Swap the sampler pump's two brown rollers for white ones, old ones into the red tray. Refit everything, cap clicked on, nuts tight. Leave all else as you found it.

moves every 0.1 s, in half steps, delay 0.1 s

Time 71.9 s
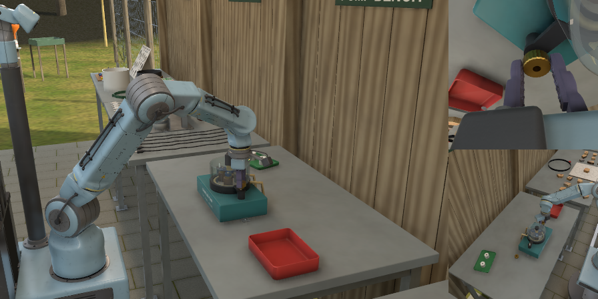C519 R511643575500600500529500596029e454562524

R501464498500504500500
R503462490500516500500
R507476481500532500500
R512502468500556500500
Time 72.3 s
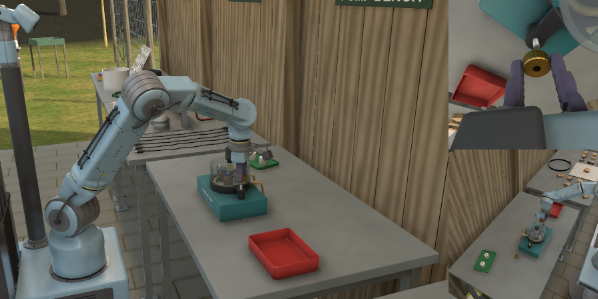C519 R511637574500600500537500593029e451560524

R514528458500574500500
R516554450500586500500
R517568448500590500500
R518580451499586497500
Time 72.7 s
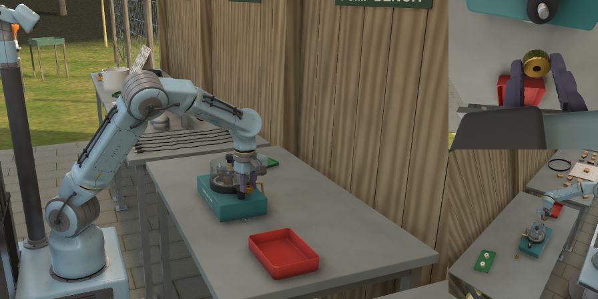C519 R514645564500600500581500558029e451560524

R517586453499584497500e530524490
R512580463500566500500
R509568473500544500500
R504546488498520499500
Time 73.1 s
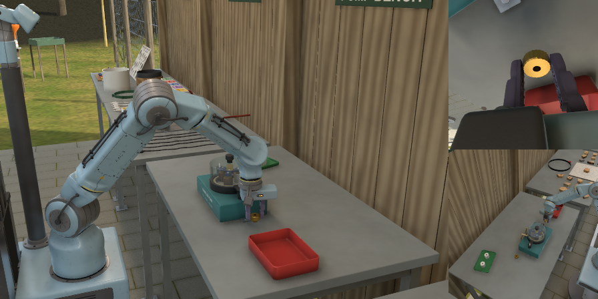C519 R518662555499600500600501507029e457565522

R499526497
R499512502500500500500
R500502500
hold
hold
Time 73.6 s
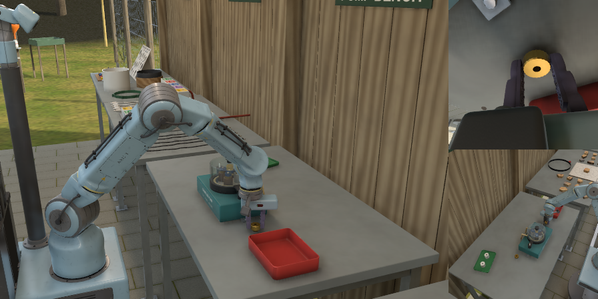C519 R518667554500600499600500502029e460567522

R500502500500500500510
R500502500500500500507
hold
hold
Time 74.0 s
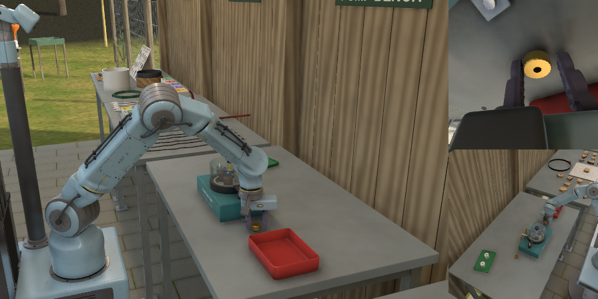C519 R518668554500600499600500501036e460567522

R498498499
R496498500
R496488500
R497470501
R496448512500508500497
